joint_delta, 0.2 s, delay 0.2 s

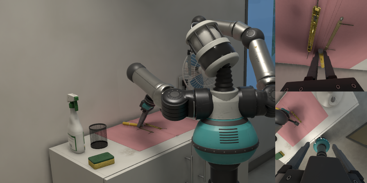R joints 137 0 -113 59 -39 98 -127, 398 45 310, 0 0 -100, 0 -100 0, 80. L joints -66 145 36 79 91 -62 107, 524 347 15, 19 41 -89, -91 41 0, 15. Torso joints 129. Camera -1286 226 665, 97 7 -25, 5 -100 -5

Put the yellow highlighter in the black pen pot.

R501500500502500500501500 L521487505505518483457494
